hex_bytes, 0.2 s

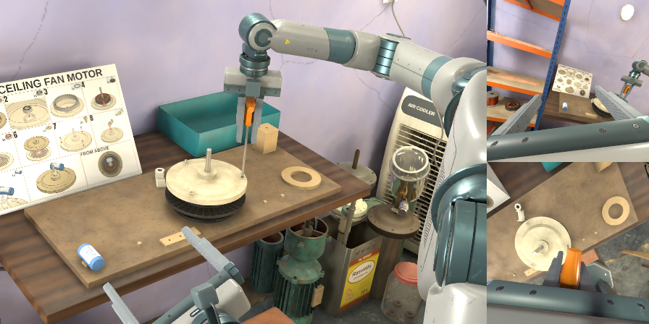R 78 708 1404, 1 100 0, 100 -1 2, 23. L -74 613 774, -54 8 84, 74 -43 51, 128. Base. Camera 920, 5 48 87, 100 -10 0

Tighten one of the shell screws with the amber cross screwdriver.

8007FF776806814706EC27FF7FD803800800800000800800800
